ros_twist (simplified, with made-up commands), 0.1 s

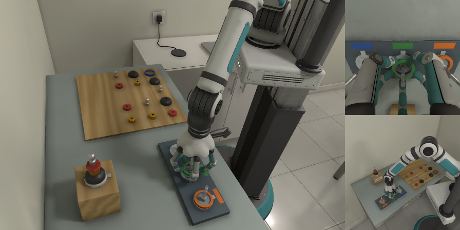R 325 487 52, 0 0 -100, 52 85 0, 51, tips 0 -31 146, 32 -10 146, 21 28 146, -20 28 146, -30 -9 146. Base. Camera 410 991 668, -2 -77 -64, -100 -5 8

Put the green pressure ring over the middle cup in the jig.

twist: {linear: {x: -0.006, y: 0.000, z: -0.038}, angular: {x: 0.00, y: 0.00, z: 0.00}}
gripper: {position: 0.036}
thumb: {thumb_x: 0.000, thumb_y: 0.000, thumb_z: 0.000}
index: {index_x: 0.000, index_y: 0.000, index_z: 0.000}
middle: {middle_x: 0.000, middle_y: 0.000, middle_z: 0.000}
ring: {ring_x: 0.000, ring_y: 0.000, ring_z: 0.000}
little: {little_x: 0.000, little_y: 0.000, little_z: 0.000}
cmd_vel: {linear: {x: 0.000, y: 0.000}, angular: {z: 0.00}}
